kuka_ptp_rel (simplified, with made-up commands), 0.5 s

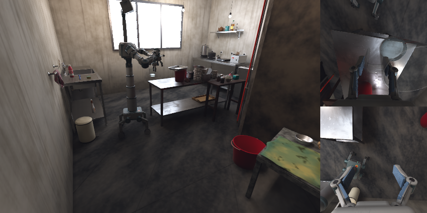R joints 42 53 -33 125 67 -104 30, 434 -258 1168, 24 8 -97, 35 -94 1, 96. L joints 76 51 -98 106 -106 74 80, 443 242 1009, 2 0 -100, -37 93 -1, 48. Torso joints 559. Base. Camera -55 -2473 1537, 20 89 -40, 98 -22 0

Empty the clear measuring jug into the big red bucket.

R: PTP_REL {A1 0.29, A2 -0.34, A3 -0.24, A4 0.26, A5 -0.15, A6 -0.40, A7 0.46}
L: PTP_REL {A1 -0.06, A2 0.41, A3 0.00, A4 0.14, A5 0.00, A6 -0.21, A7 -0.26}
L: GRIP(38.9)
SET_base({forward 26.3, left -153.1, turn_left -4.09})
